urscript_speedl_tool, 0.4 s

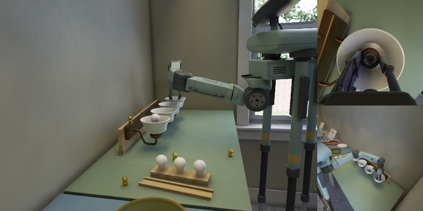R 98 323 1626, -3 99 12, 97 0 24, 46. Base. Camera 454, -1 21 98, 100 5 0

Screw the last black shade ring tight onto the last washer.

speedl(in_tool([-0.001, -0.002, 0.001, 0.00, 0.00, 0.00]), a=5)
rq_move(137)
set_base([0.000, 0.000, 0.000])
